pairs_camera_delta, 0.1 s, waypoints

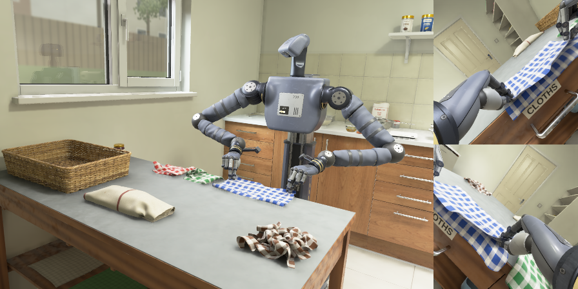R 68 144 1455, -17 93 -33, -19 -36 -91, 0, tips 16 41 125, 25 51 126, 7 52 126, -10 43 56, -22 42 51. L 296 182 1323, -47 87 -13, 67 45 59, 0, tips 13 -44 124, 24 -47 125, 6 -51 126, -10 -43 56, -22 -42 51. Base. Camera 463, 4 -98 -21

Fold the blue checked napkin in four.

R: position x=+3 y=-3 z=+5 rotation rx=+0.6 ry=+0.2 rz=+0.2 thumb thumb_x=+4 thumb_y=+38 thumb_z=-22 index index_x=-8 index_y=-23 index_z=-11 middle middle_x=-2 middle_y=-20 middle_z=-13 ring ring_x=+0 ring_y=+0 ring_z=+0 little little_x=+1 little_y=-1 little_z=+0 | L: position x=+1 y=-3 z=+1 rotation rx=+0.0 ry=+0.0 rz=-0.1 thumb thumb_x=+8 thumb_y=-37 thumb_z=-21 index index_x=-7 index_y=+18 index_z=-10 middle middle_x=-1 middle_y=+19 middle_z=-12 ring ring_x=+0 ring_y=+1 ring_z=+1 little little_x=+0 little_y=+0 little_z=+0
